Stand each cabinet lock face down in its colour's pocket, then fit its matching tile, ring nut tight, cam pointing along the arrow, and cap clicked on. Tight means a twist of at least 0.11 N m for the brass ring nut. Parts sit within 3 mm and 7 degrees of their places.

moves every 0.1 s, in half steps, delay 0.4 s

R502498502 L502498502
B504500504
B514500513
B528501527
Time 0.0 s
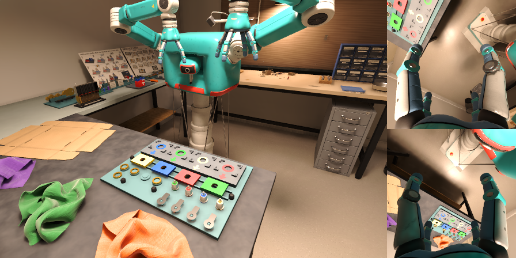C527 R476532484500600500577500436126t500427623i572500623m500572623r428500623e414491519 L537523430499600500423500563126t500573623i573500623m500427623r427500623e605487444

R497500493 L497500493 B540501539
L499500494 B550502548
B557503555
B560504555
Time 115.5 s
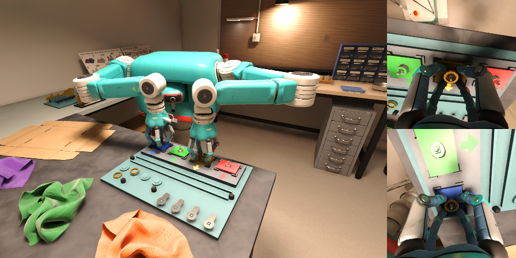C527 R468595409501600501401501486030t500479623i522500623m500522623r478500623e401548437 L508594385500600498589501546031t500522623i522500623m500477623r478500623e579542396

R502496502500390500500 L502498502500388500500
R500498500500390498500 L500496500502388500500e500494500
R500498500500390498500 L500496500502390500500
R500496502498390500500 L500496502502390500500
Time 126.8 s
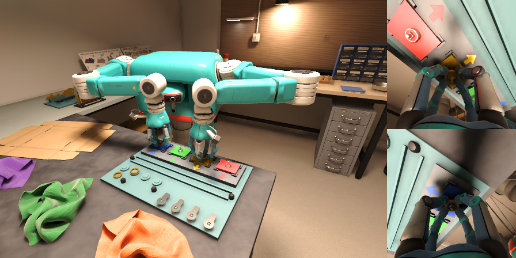C527 R467595409500600501576499565022t500483623i517500623m500519623r482500622e401545437 L508594385500600498450498413021t500518622i517500622m500483623r482500622e579541396

R502496502500610500500t500516491i478500487m500479488r521500488e496498499 L499496504498612500500
R502498500500612500500 L499496504498612502500e500500500
R502496500500612502500 L501496504498610500500
R502494500500610502500i478500488 L502496502498610500500
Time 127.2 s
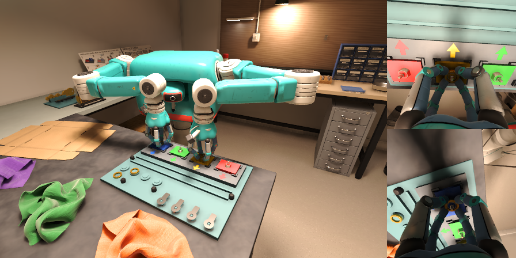C527 R467595409500600502599500486022t500484623i517500623m500518622r482500622e401546437 L508594385500600498402499479021t500518622i517500622m500483623r482500622e579541397

R502496500500610500500 L500498502500612500500
R500496500500612500500t500511495i484500493m500486493r514500493 L502498502500612500500
R500496502500610500500t500513494i482500491m500483492r517500492 L501496504498610500500e500500500
R502498502500610500500t500511495i484500492m500485493r514500493 L501496504498610500500
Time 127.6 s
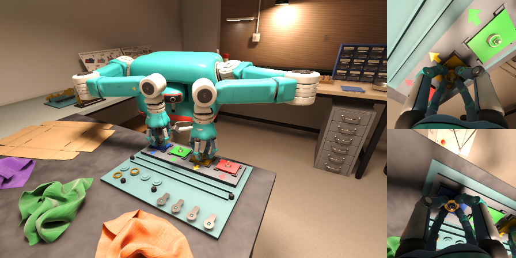C527 R467595410500600501556501417021t500484623i517500623m500518622r482500622e401546437 L508594385500600497419502558021t500518622i517500622m500483623r482500622e579541396

R500498502500612502500e498500502 L502498502500612500500
R500496502500612502500 L502498502500612500500
R502496502500610500500 L502496502498610500500
R500498502500610500500t500506498i492500497m500492497r508500497 L502498502498610500500t500493497i489500495m500511495r511500495
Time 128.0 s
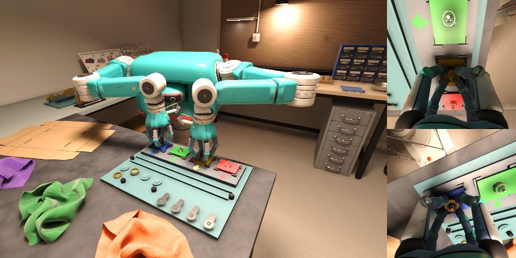C527 R467595409501600501477501403022t500483623i517500623m500518622r482500622e401547437 L508594385500600497489503599021t500518622i517500622m500483623r482500622e579542396

R500496500502610502500t500499500i499500500m500499500r501500500 L502498502498612500500t500499500i499500500m500501500r501500500e500498500
R500496502502586502500t500499500i501500500m500501500r499500500 L502496502498586500500t500502500i501500500m500499500r499500500
R500498502500542500500t500498500i503500500m500503500r497500500e498496500 L502496502498542500500t500503500i502500500m500498500r497500500
Rt500497499i503500499m500504499r496500499 Li502500499m500498499
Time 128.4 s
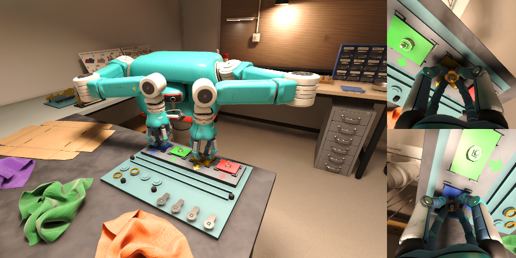C527 R468595409501600501412501452022t500483623i517500623m500519622r482500622e401548437 L508594385499600498566502575021t500518622i517500622m500483623r482500622e579542396

Rt500497499i503500499
R502496502m500501500r498500500
Rt500498500i502500500 Li501500500
R502496502500482500500m500500501 L500496500500482500500t500499500
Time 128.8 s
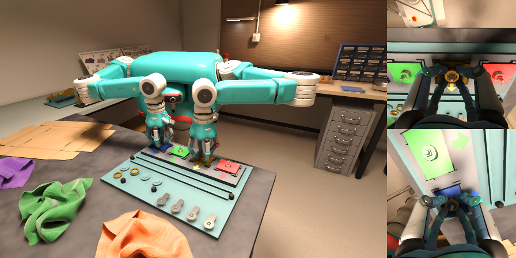C527 R467595409500600502400500509026t500481624i519500624m500520623r480500623e401549437 L508594385500600498597501524026t500520623i519500623m500481623r480500623e579542396

R502498502498440500500t500499500 L500496500502440500500
R500498502498406500500 L500498502502404500500t500501500i502500500m500498500
R500498500500392500500 L500498502502392500500r499500500
R500496500500390500500 L502496502502390500500
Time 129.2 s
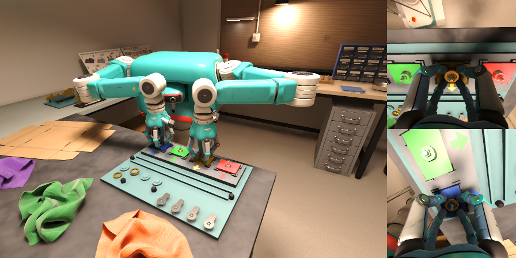C527 R467595409501600501400500510031t500478623i522500623m500523622r477500623e401548437 L508594385500600497597501524028t500521623i520500622m500479622r479500623e579542396

R502496502500388498500 L502496502502388500500i502500501m500499501
R500496502500388498500e498492500 L500498502502388500500t500501501m500499501e500492502
R500498502498390500500 L500498500502390500500
R500498502498390500500 L502496500500390498500r499500500
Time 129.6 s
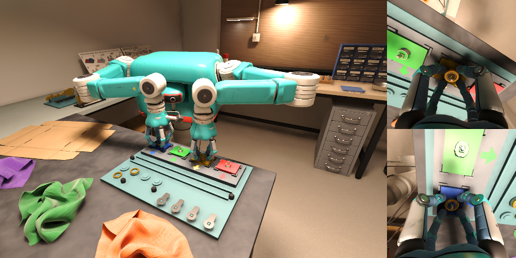C527 R467595409500600501413501451033t500477623i523500623m500523623r477500623e401548437 L508594385500600498566502575030t500522623i521500622m500478622r478500623e579542396

R502498502500390500500 L502496502500390498500
R502496500500390500500 L500496502502390500500
R502496500498390498500 L500498500502390502500
R502498502498388498500 L502498500500388500500
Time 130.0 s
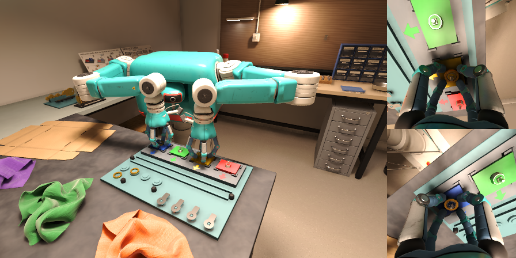C527 R467594409500600501478501403033t500477623i523500623m500523623r477500623e401547437 L508594385499600498488502599032t500523623i523500623m500477623r478500623e579541397

R500498502500388500500e500494500 L500496502500388500500
R500498502500390500500 L500496502502390500500
R500496500498390500500 L502498502502390500500
R500496502498390500500 L502498502502390500500
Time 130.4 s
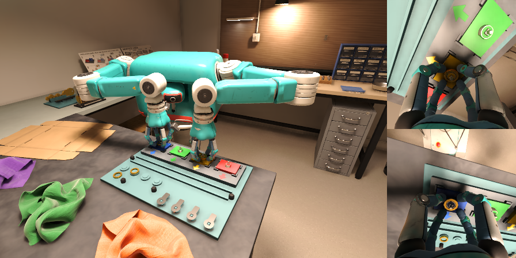C527 R468594409501600501557500418033t500477623i523500623m500523623r477500623e401547437 L508594385499600498419501558033t500523624i523500623m500477623r477500623e579541396

R502496502500390500500 L500496500502390500500e500494500
R502496502500388500500e500492500 L500496500502388500500
R500496502500388498500 L500496502502388500500
R500496502498390498500 L502496502500390498500
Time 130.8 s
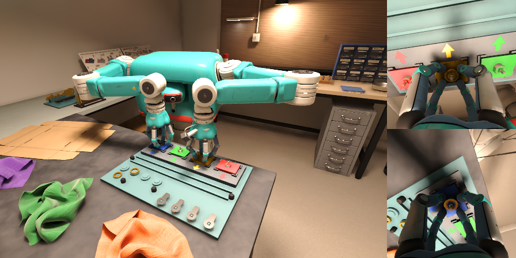C527 R467595409501600501599500488033t500477623i523500623m500523623r477500623e401546437 L508594385500600498402499478033t500523624i523500623m500477623r477500623e579541396

R500500500498390500500 L502498502502390498500
R500498500498390500500 L500498502502390500500
R502498502500390500500 L500498502502390500500
R502496502500390500500 L500498502500390500500
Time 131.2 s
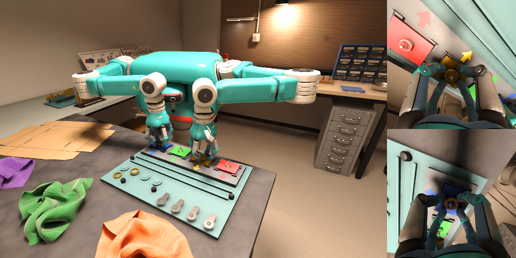C527 R467594409501600501576499566033t500477623i523500623m500523623r477500623e401545437 L508593385499600498451498413033t500523624i523500623m500477623r477500623e579540397

R502496502498388500500e500492500 L500496500500388500500
R500496502498388498500 L502496500502388500500
R500498502500390498500 L502496502502390500500
R500498500500408500500t500505500i496500500m500495500r504500500 L500498502502408500500t500494500i495500500m500506500r504500501
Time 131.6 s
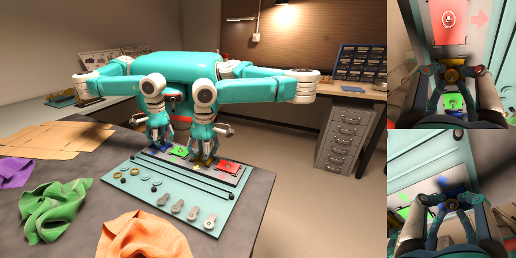C527 R467594409500600501503499600033t500477623i523500623m500523623r477500623e401545437 L508594385500600498531498405033t500523624i523500623m500477623r477500623e579540396

R502500500498450500500 L500500500500450500500
R502500502498484500500i495500500m500495500r504500500 L500500500500484500500t500494500i495500500r505500500
R500498502500498500500t500505500i495500500m500499500r504500500 Lt500498500i494500500m500504500r506500500
Rt500500501i501500500r504500500 L502498502t500499499i500500499m500501499r506500499
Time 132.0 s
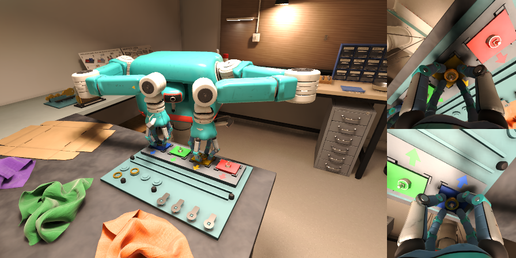C527 R467594409501600501428500569033t500477623i523500623m500523623r477500623e400544437 L508593385500600498591499460033t500523624i523500623m500477623r477500623e579540397

Rt500501500i499500500m500498500r501500500 Lt500497499i498500499m500503499r502500499
Rt500506497i491500496m500489496r508500497 Lt500492496i490500495m500511495r508500495
Rt500511494i483500492m500483492r514500493 Lt500487494i482500492m500518491r515500492
R500498502500524500500t500512494i482500491m500482491r516500492 L500498502500526500500t500487493i481500491m500519490r516500491
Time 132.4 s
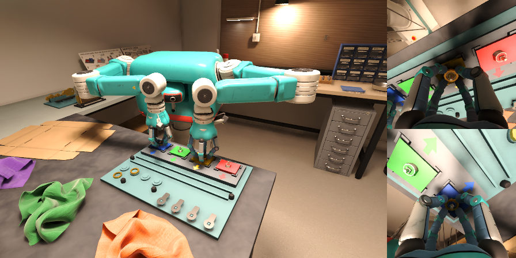C527 R467594409501600501414500551025t500481623i519500623m500520624r481500623e401545437 L508594385500600498598500481024t500519624i520500624m500481624r481500624e579540397

R502500502500570500500m500482491r516500492 L500498502498570500500t500487494i483500492m500518491r516500492e498492500
R502504502502600500500t500505497i488500494m500488494r511500494 L500496500498600500500
R502504502502610500500t500506497i487500494m500487493r512500494e500502500 L500496500498608500500
R502504502502612502500t500507497i486500493m500486493r513500493 L502498502498610500500
